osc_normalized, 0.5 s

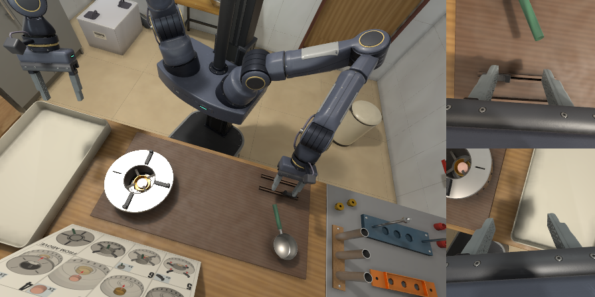R 540 -176 254, 33 26 -91, 61 -79 0, 75. L 330 505 84, 37 11 -92, 30 -95 0, 62. Base. Camera 687 372 759, -47 -16 -87, -53 84 13

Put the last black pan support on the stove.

[0.000, 0.000, 0.000, 0.000, 0.000, 0.000, -0.36, -0.122, 0.184, -0.073, 0.008, -0.008, -0.005, -0.13, 0.000, 0.000, 0.000]
